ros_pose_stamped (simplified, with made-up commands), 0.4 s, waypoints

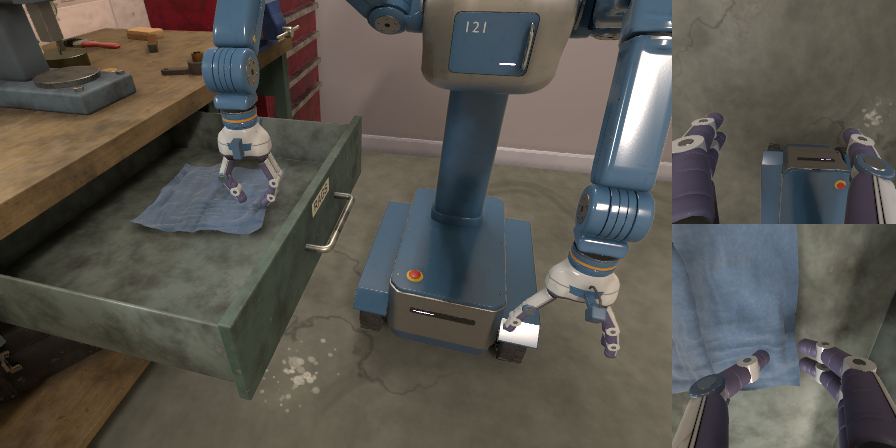R 524 -393 673, 0 1 -100, -20 98 1, 31, tips 0 -25 146, 12 24 147, -12 24 147. L 589 176 539, 5 -1 -100, 1 -100 1, 126, tips 0 75 145, 12 -74 147, -12 -74 147. Camera 1103 -30 1085, -76 -26 -59, -30 95 -3
right_pose: {position: {x: 0.5235, y: -0.3926, z: 0.6731}, orientation: {x: 0.098, y: -0.995, z: -0.004, w: 0.001}}
right_gripper: {position: 0.0314}
right_thumb: {thumb_x: 0.0000, thumb_y: -0.0247, thumb_z: 0.1455}
right_index: {index_x: 0.0115, index_y: 0.0236, index_z: 0.1465}
right_middle: {middle_x: -0.0115, middle_y: 0.0240, middle_z: 0.1468}
left_pose: {position: {x: 0.5893, y: 0.1759, z: 0.5393}, orientation: {x: 1.000, y: 0.004, z: 0.025, w: 0.003}}
left_gripper: {position: 0.1261}
left_thumb: {thumb_x: 0.0000, thumb_y: 0.0751, thumb_z: 0.1454}
left_index: {index_x: 0.0115, index_y: -0.0740, index_z: 0.1466}
left_middle: {middle_x: -0.0115, middle_y: -0.0740, middle_z: 0.1466}

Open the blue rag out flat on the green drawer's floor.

right_pose: {position: {x: 0.5235, y: -0.3903, z: 0.6457}, orientation: {x: 0.101, y: -0.995, z: -0.005, w: 0.001}}
right_gripper: {position: 0.0318}
right_thumb: {thumb_x: 0.0000, thumb_y: -0.0250, thumb_z: 0.1456}
right_index: {index_x: 0.0115, index_y: 0.0241, index_z: 0.1471}
right_middle: {middle_x: -0.0115, middle_y: 0.0242, middle_z: 0.1470}
left_pose: {position: {x: 0.5893, y: 0.1759, z: 0.5393}, orientation: {x: 1.000, y: 0.004, z: 0.025, w: 0.002}}
